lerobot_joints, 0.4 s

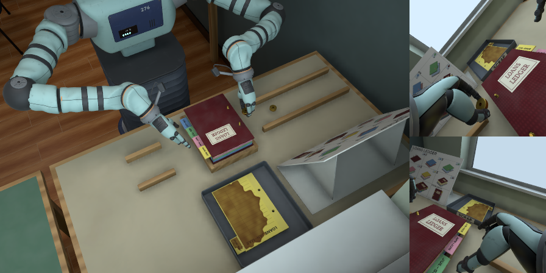R joints 93 59 -86 116 60 -55 124, 533 -39 906, -1 50 -87, 100 0 -1, 51, tips 13 -4 105, 12 82 106, 5 37 62. L joints 59 58 -40 116 78 -103 89, 542 189 900, -1 1 -100, -100 5 1, 11, tips 13 -22 104, 13 -55 105, 5 -38 52. Torso joints 187. Base. Camera 1136 -220 1809, -52 22 -83, 46 89 -5
{"right_j1.pos": 92.9, "right_j2.pos": 58.9, "right_j3.pos": -85.7, "right_j4.pos": 116.3, "right_j5.pos": 59.8, "right_j6.pos": -54.9, "right_j7.pos": 124.0, "right_grip.pos": 63, "right_thumb_x.pos": 12.7, "right_thumb_y.pos": -3.7, "right_thumb_z.pos": 104.6, "right_index_x.pos": 12.4, "right_index_y.pos": 82.1, "right_index_z.pos": 105.5, "right_middle_x.pos": 5.3, "right_middle_y.pos": 36.8, "right_middle_z.pos": 61.9, "left_j1.pos": 59.5, "left_j2.pos": 57.7, "left_j3.pos": -40.1, "left_j4.pos": 116.4, "left_j5.pos": 77.8, "left_j6.pos": -102.8, "left_j7.pos": 89.4, "left_grip.pos": 14, "left_thumb_x.pos": 13.3, "left_thumb_y.pos": -22.3, "left_thumb_z.pos": 104.3, "left_index_x.pos": 13.2, "left_index_y.pos": -54.7, "left_index_z.pos": 105.4, "left_middle_x.pos": 5.4, "left_middle_y.pos": -37.9, "left_middle_z.pos": 52.4, "t1.pos": 186.8, "forward.pos": 0.0, "left.pos": 0.0, "turn_left.pos": 0.0}

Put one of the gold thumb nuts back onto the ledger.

{"right_j1.pos": 92.9, "right_j2.pos": 59.0, "right_j3.pos": -85.7, "right_j4.pos": 116.4, "right_j5.pos": 59.7, "right_j6.pos": -54.9, "right_j7.pos": 124.0, "right_grip.pos": 63, "right_thumb_x.pos": 12.8, "right_thumb_y.pos": -3.8, "right_thumb_z.pos": 104.6, "right_index_x.pos": 12.7, "right_index_y.pos": 81.4, "right_index_z.pos": 105.7, "right_middle_x.pos": 5.3, "right_middle_y.pos": 36.8, "right_middle_z.pos": 61.6, "left_j1.pos": 63.0, "left_j2.pos": 53.0, "left_j3.pos": -43.3, "left_j4.pos": 114.1, "left_j5.pos": 76.7, "left_j6.pos": -107.2, "left_j7.pos": 96.1, "left_grip.pos": 0, "left_thumb_x.pos": 14.2, "left_thumb_y.pos": -35.7, "left_thumb_z.pos": 101.3, "left_index_x.pos": 14.9, "left_index_y.pos": -41.5, "left_index_z.pos": 101.5, "left_middle_x.pos": 5.4, "left_middle_y.pos": -37.4, "left_middle_z.pos": 53.1, "t1.pos": 186.9, "forward.pos": 0.0, "left.pos": 0.0, "turn_left.pos": 0.0}
